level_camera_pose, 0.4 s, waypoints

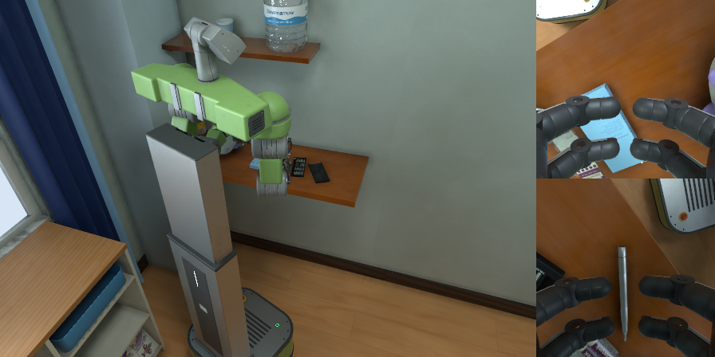R -1 1139 1510, 0 100 0, -85 0 -53, 20, tips 18 -18 130, 18 18 130, -18 18 131, -18 -17 131. L -174 1037 1635, 0 100 1, -64 0 77, 8, tips 18 12 130, 18 -12 131, -18 -12 130, -18 12 130. Base. Camera 2093, -3 61 79, 100 4 0
R500785628500600500415500447020t500500500i500500500m500500500r500500500 L456759659500600501436500577008t500500500i500500500m500500500r500500500 B500500500

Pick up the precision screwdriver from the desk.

R500794627500600500416500446019 L457759659500600501436500577008m500501500r500499500
